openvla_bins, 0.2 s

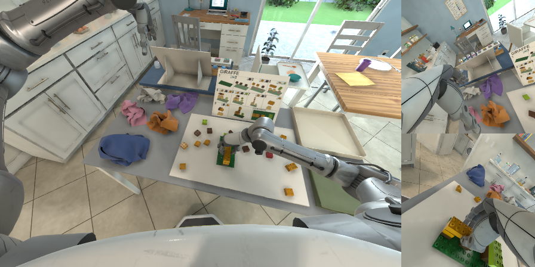R 140 97 730, 0 59 81, -98 -16 12, 25, tips 15 30 134, 26 71 135, 8 71 135, -11 47 60. L -180 -318 494, 0 60 80, 6 80 -59, 104, tips 9 10 133, 25 -112 135, 6 -113 135, -11 -113 131. Base. Camera 724, 0 -59 -80

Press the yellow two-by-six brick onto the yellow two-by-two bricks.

129 133 132 128 128 128 26 128 128 128 128 128 128 128 128 128 128 128 128 128 128 128 128 128 128 255 128 128 128 128 128 128 128 128 128 128 128 128 128 128 128
